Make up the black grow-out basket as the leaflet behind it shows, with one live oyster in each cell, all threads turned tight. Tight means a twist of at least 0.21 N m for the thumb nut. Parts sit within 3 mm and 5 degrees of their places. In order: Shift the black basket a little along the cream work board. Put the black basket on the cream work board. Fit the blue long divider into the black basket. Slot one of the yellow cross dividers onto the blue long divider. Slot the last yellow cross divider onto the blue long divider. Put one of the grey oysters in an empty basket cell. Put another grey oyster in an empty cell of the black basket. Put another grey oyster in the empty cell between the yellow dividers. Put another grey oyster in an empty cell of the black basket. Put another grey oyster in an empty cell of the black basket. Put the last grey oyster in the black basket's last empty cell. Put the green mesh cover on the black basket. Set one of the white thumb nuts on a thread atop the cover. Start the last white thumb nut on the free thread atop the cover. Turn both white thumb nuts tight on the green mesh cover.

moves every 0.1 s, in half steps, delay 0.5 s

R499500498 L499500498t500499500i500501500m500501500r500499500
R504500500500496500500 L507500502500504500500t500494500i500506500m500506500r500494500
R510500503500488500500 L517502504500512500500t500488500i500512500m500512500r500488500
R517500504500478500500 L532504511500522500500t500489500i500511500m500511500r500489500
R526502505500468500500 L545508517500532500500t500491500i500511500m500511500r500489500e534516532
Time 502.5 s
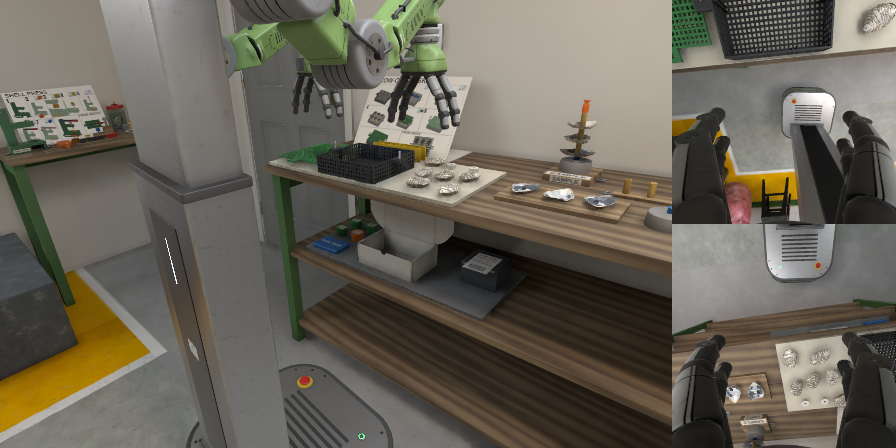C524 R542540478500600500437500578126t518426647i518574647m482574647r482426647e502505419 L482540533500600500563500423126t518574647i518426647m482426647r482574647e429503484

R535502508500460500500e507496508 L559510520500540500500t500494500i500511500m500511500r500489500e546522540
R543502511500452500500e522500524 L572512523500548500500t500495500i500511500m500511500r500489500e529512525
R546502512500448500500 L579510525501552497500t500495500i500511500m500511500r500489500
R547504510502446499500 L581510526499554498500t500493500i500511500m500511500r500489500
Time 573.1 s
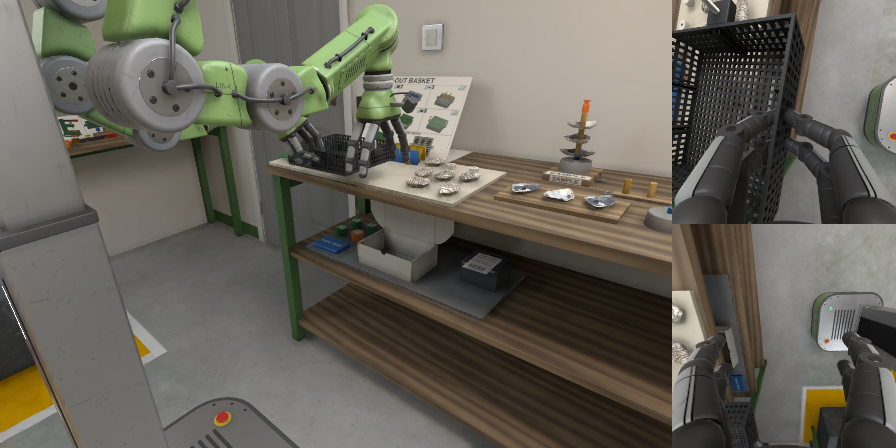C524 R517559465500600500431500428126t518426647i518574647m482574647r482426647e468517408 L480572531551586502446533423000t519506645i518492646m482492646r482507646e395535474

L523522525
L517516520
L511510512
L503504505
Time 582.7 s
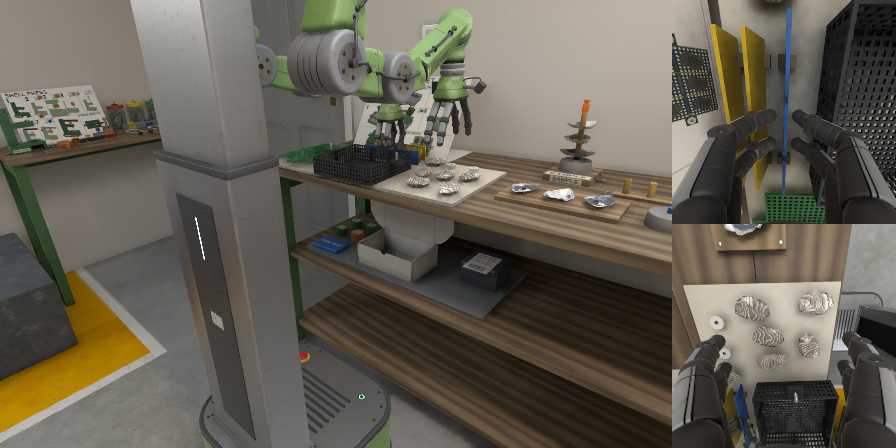C524 R569559522500600500431500428126t518426647i518574647m482574647r482426647e520517465 L540582594501600500431501428016t518516647i518484647m482483646r482516646e477520548

L497500500t500495500i500506500m500505500r500495500
L497502500
Lt500495500i500506500r500495500
Lt500495500i500506500m500505500r500495500
Lt500495500i500506500m500505500r500495500
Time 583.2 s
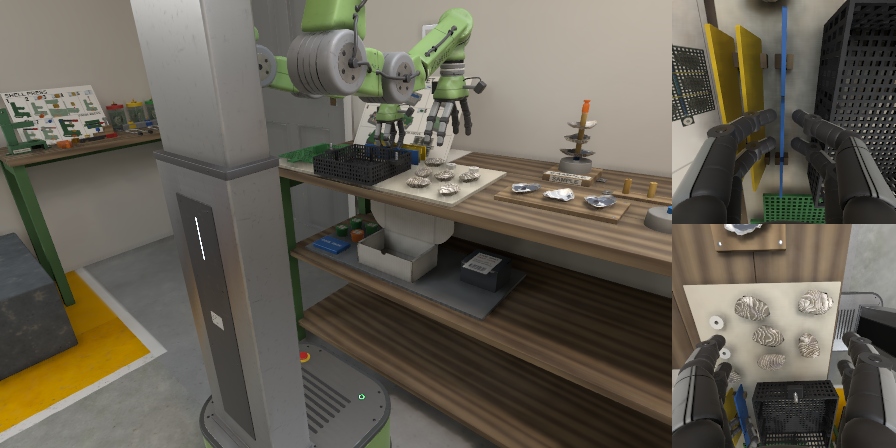C524 R569559522500600500431500428126t518426647i518574647m482574647r482426647e520517465 L539582594501600500431500428016t518516647i518484647m482483646r482516646e477521548

Lt500495500i500506500m500505500r500495500
Lt500500499i500501499m500505500r500495500
Lt500493497i500511495m500508497r500492497
Lt500482491i500527485m500523487r500477487
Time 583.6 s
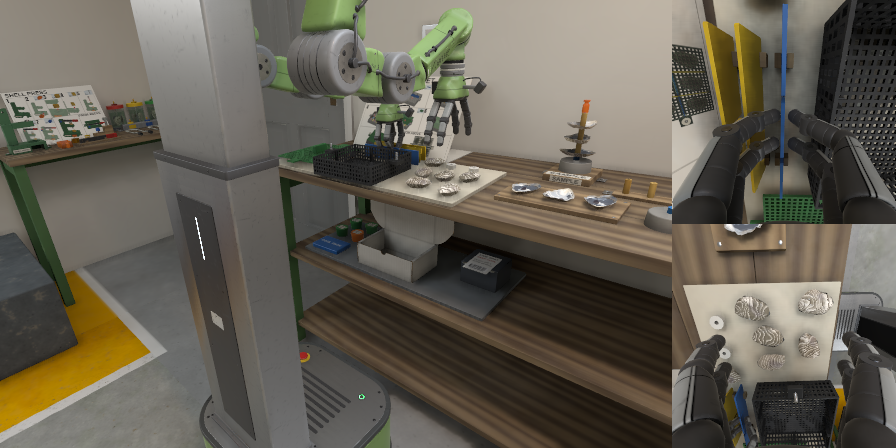C524 R569559522500600500431500428126t518426647i518574647m482574647r482426647e520517465 L539583594500600500431500428008t518512647i518488647m482487646r482513647e476521548

L499500498500498500500t500473483i500538473m500535475r500464474
Lt500471481i500541469m500538471r500461471
L498496497m500537472r500463472
L498484497i500540470
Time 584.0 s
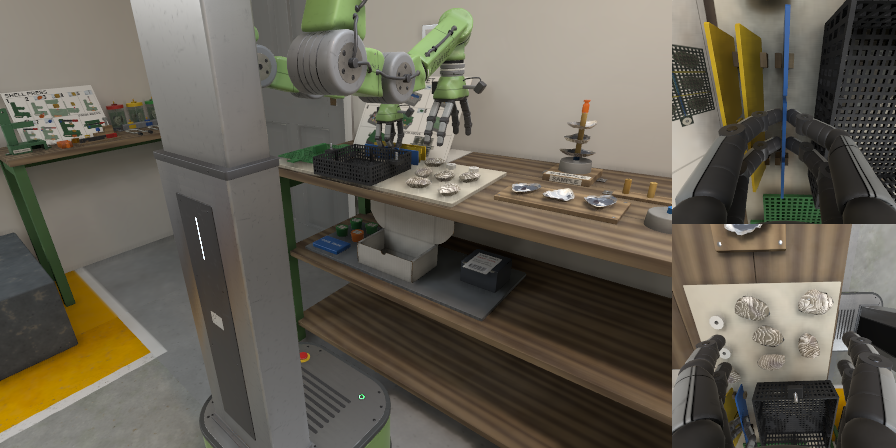C524 R569559522500600500431500428126t518426647i518574647m482574647r482426647e520517465 L539582594501600500431501428001t518508648i518491648m482491647r482509647e476521548

L499470498r500463473
L497452500
L497440500
L497438500
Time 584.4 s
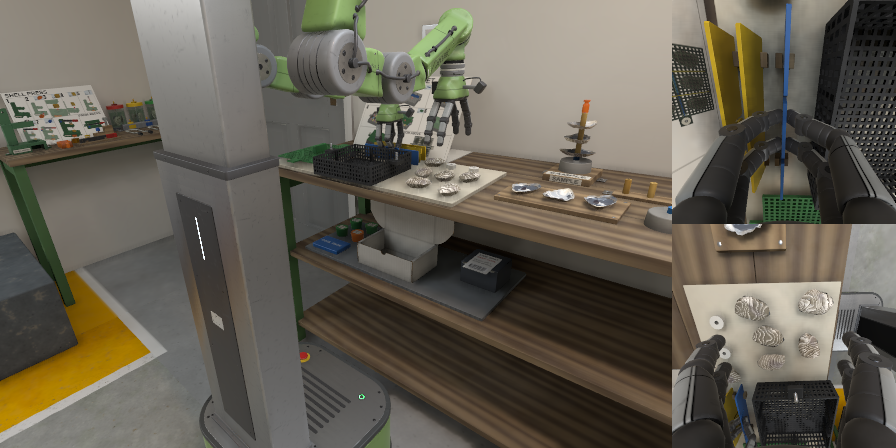C524 R569559522500600500431500428126t518426647i518574647m482574647r482426647e520517465 L539583594500600500431500427000t518506646i518493647m482493646r482506646e477521548

L499444498
L499458498
L497472500
L497486500
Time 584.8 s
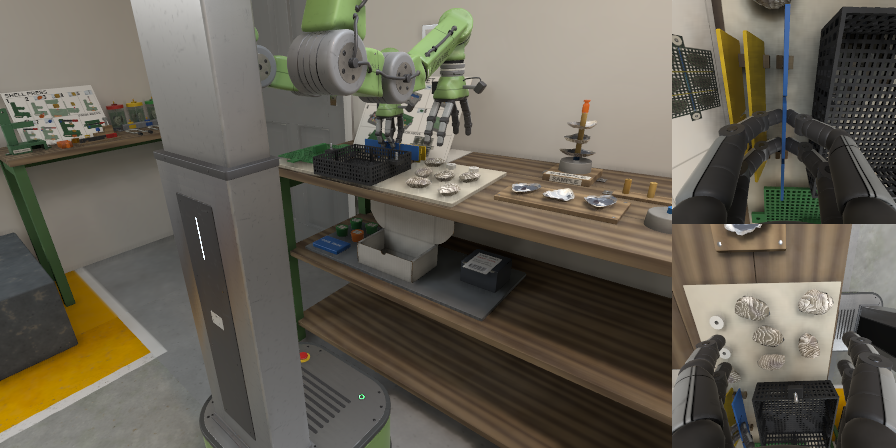C524 R569559522500600500431500428126t518426647i518574647m482574647r482426647e520517465 L539577594501600500431501427000t518506646i518493647m482493646r482506646e476519548

hold
hold
L499498498
hold
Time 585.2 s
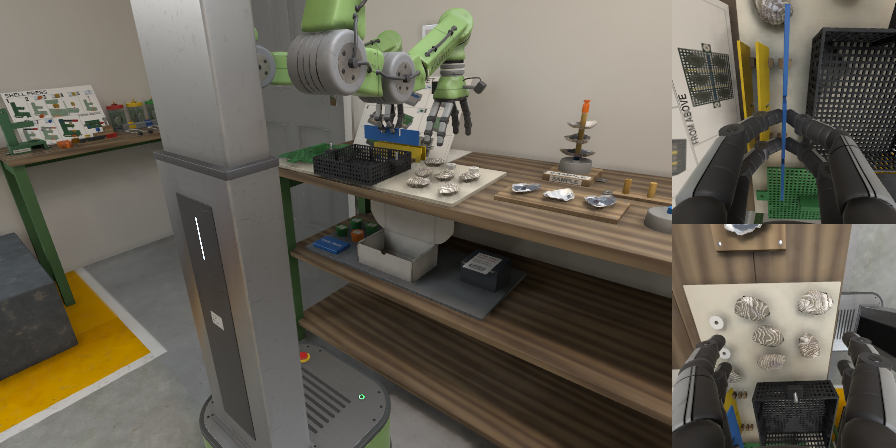C524 R569559522500600500431500428126t518426647i518574647m482574647r482426647e520517465 L539566594501600500431501427000t518506646i518493647m482493646r482506646e477514548

L493498493
L484498484
L472498471
L461498459e465522468
L450498447e456528462
L440498437
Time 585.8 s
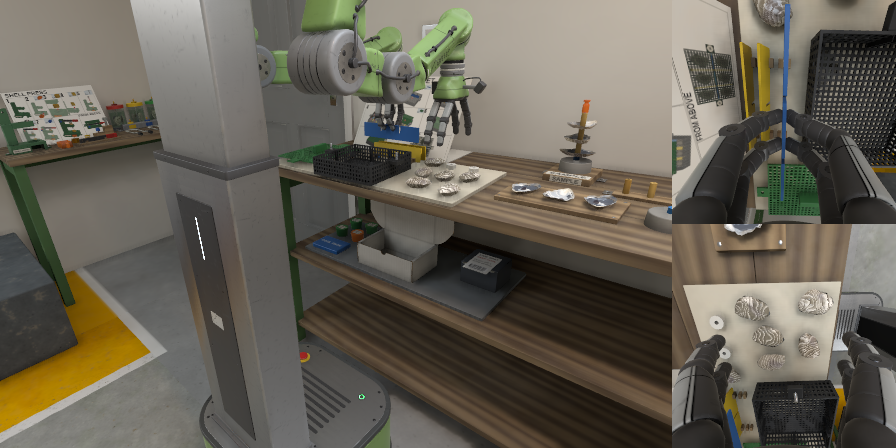C524 R569559522500600500431500428126t518426647i518574647m482574647r482426647e520517465 L539564594500600500431500427000t518506646i518493647m482493646r482506646e477513548

L434498432
L434500432
L442500438
L451500449
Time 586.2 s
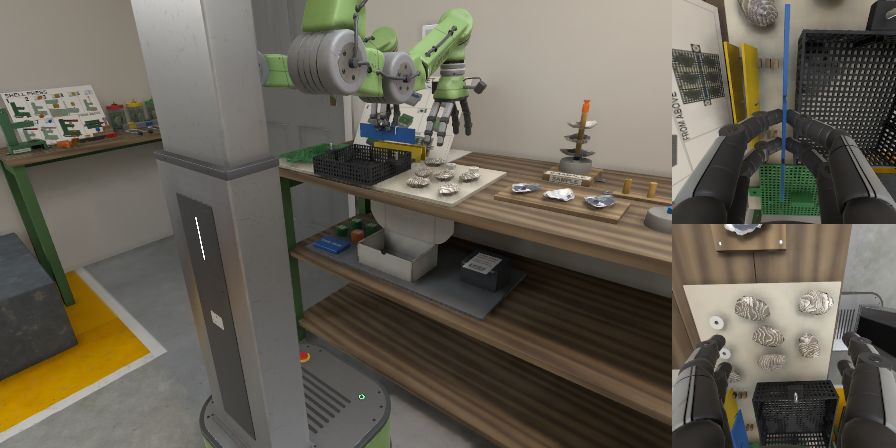C524 R569559522500600500431500428126t518426647i518574647m482574647r482426647e520517465 L535564590501600500431501427000t518506646i518493647m482493646r482506646e472516544

L466504466500498503500
L481512479
L491514491
hold
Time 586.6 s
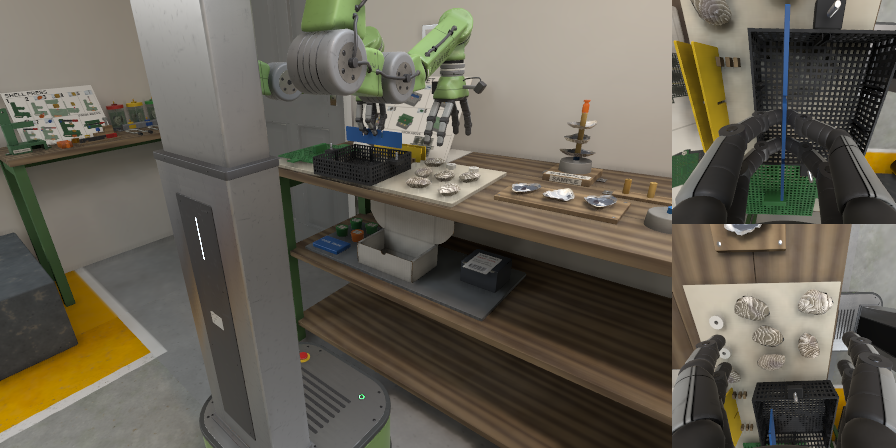C524 R569559522500600500431500428126t518426647i518574647m482574647r482426647e520517466 L523564577501600501431501427000t518506646i518493647m482493646r482506646e458520533

hold
hold
hold
hold
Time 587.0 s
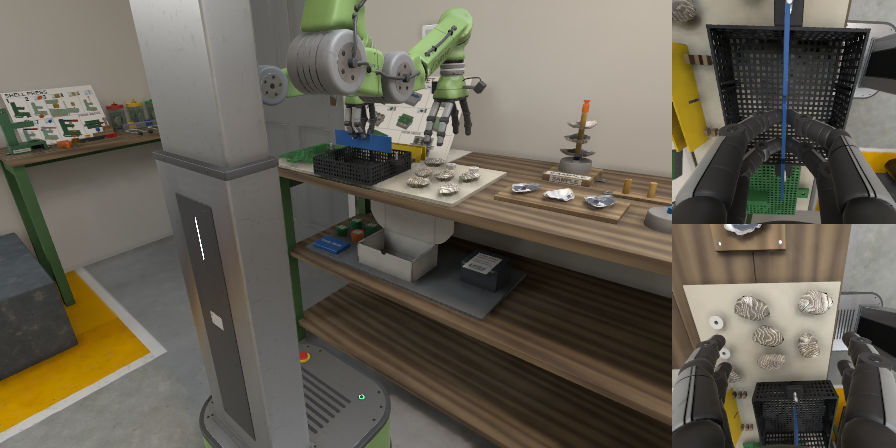C524 R569559522500600500431500428126t518426647i518574647m482574647r482426647e520517466 L514565567500600501432501427000t518506646i518493647m482493646r482506646e450521527

hold
L499500498
hold
L499500498
hold
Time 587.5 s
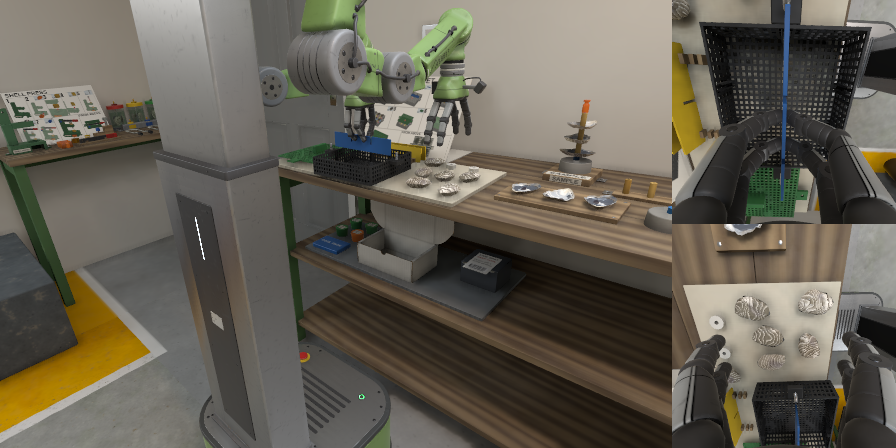C524 R569559522500600500431500428126t518426647i518574647m482574647r482426647e520517466 L513566567500600501432500427000t518506646i518493647m482493646r482506646e450522526

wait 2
L499504498
L500508500
L500510500
L500508500
L499508498
L499510498
L499510498
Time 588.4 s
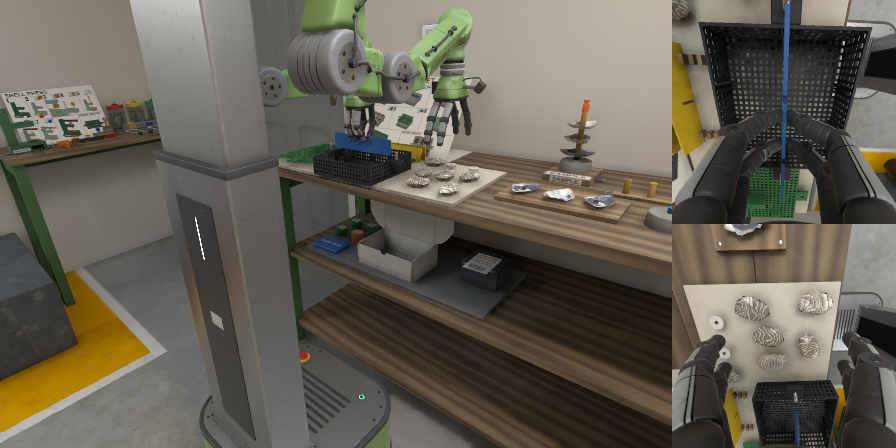C524 R569559522500600500431500428126t518426647i518574647m482574647r482426647e520517466 L513567567500600501432500427000t518506646i518493647m482493646r482506646e450522526

L499510498
L499510498
L499510498
L499510498
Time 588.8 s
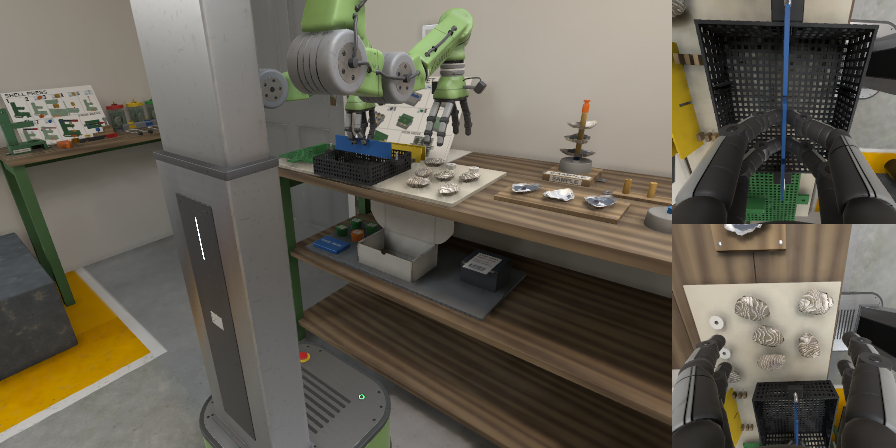C524 R569559522500600500431500428126t518426647i518574647m482574647r482426647e520517466 L514569567500600500432500427000t518506646i518493647m482493646r482506646e450523526

L499510498
L499510498
L499510498
L497510500
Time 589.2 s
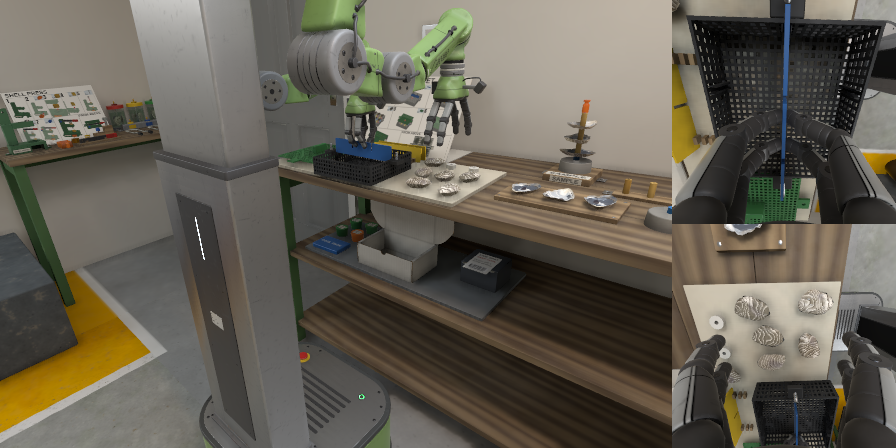C524 R569559522500600500431500428126t518426647i518574647m482574647r482426647e520517466 L514571567500600500432500427000t518506646i518493647m482493646r482506646e450524526

L497510500
L499510498
L499510498
L499508498
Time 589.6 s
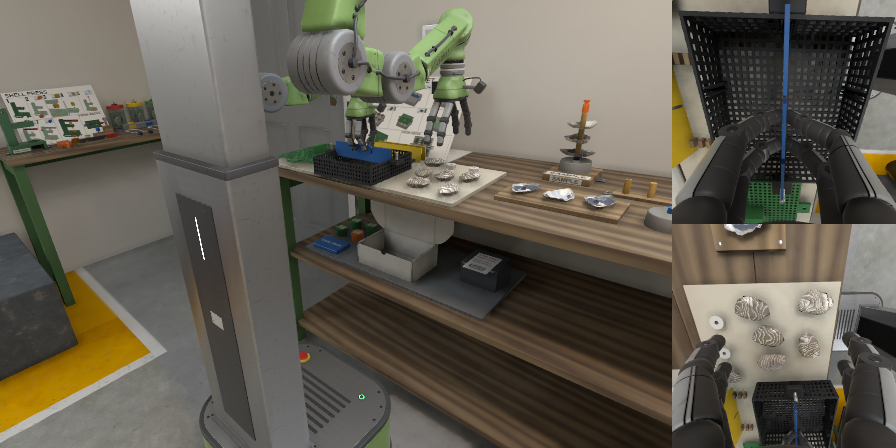C524 R569559522500600500431500428126t518426647i518574647m482574647r482426647e520517466 L514574567500600500432500427000t518506646i518493647m482493646r482506646e450526526

L499508498
L499510498
L499510498
L497510500
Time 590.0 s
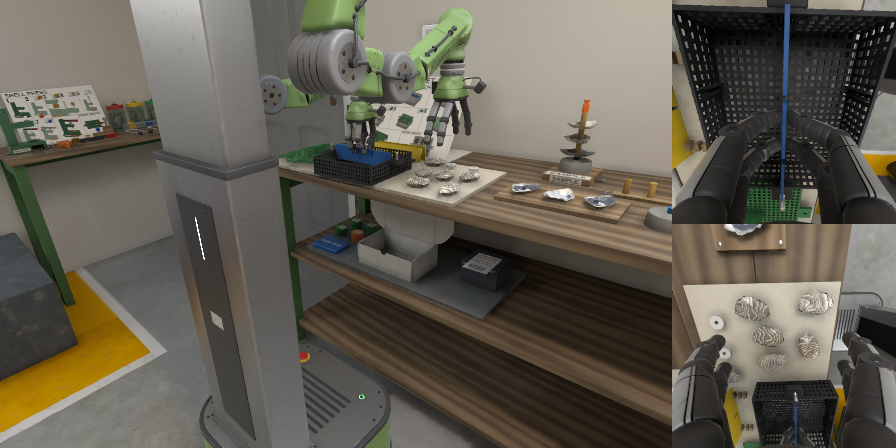C524 R569559522500600500431500428126t518426647i518574647m482574647r482426647e520517466 L514576567500600501432500427000t518506646i518493647m482493646r482506646e449527526

L499510498
L499508498
L499506498
L497508500e501510502
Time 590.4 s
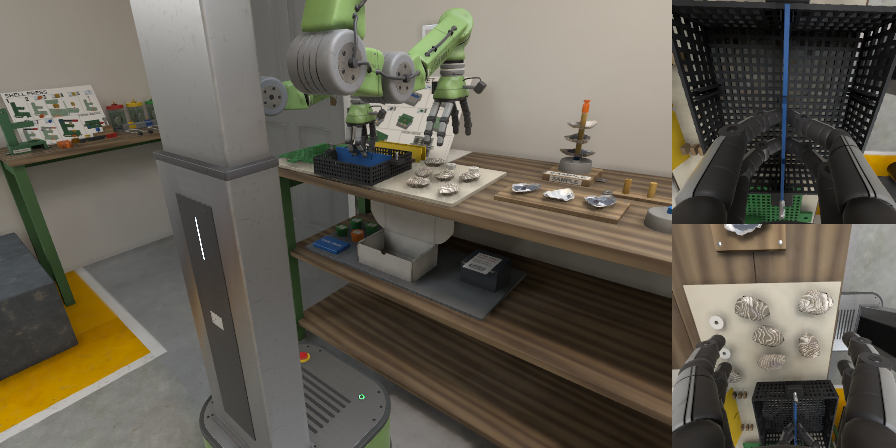C524 R569559522500600500431500428126t518426647i518574647m482574647r482426647e520517466 L514579567500600500432500427000t518506646i518493647m482493646r482506646e449528526

L499506498e501510502
L499504498
L499500498
hold
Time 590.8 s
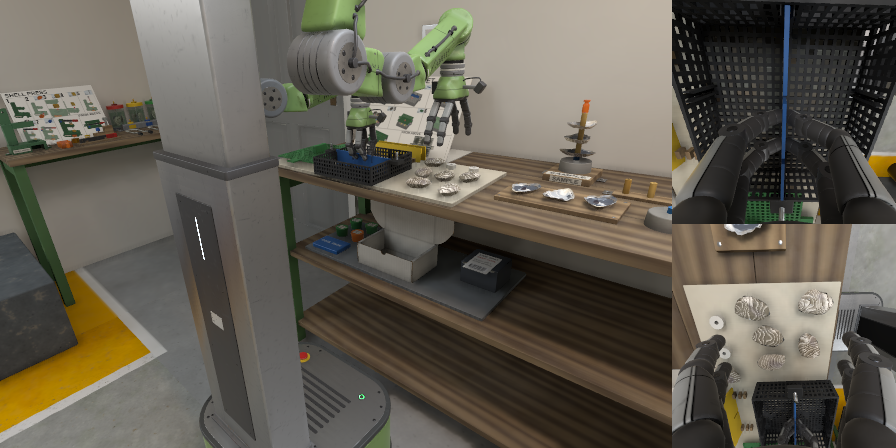C524 R569559522500600500431500428126t518426647i518574647m482574647r482426647e520517466 L514581567500600501432500427000t518506646i518493647m482493646r482506646e449529526

hold
hold
hold
hold
